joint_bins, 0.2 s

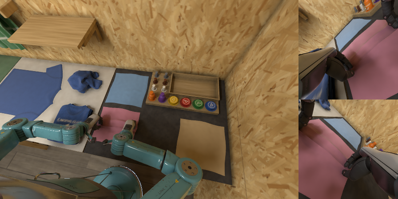R joints 59 45 -83 129 17 -85 84, 429 -144 14, 2 1 -100, 100 -1 2, 13, tips 16 35 123, 21 61 124, 4 66 125. L joints 59 25 -83 120 14 -96 86, 429 53 14, 3 0 -100, -100 -1 -3, 8, tips 16 -36 123, 20 -58 124, 5 -60 124. Torso joints 271. Base. Camera 248 -334 781, 46 14 -88, 19 -98 -6

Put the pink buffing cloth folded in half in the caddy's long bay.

130 128 130 128 132 127 127 54 128 125 128 128 131 129 128 129 128 129 128 130 128 132 127 127 42 128 130 128 129 124 129 128 125 129 128 128 128 128
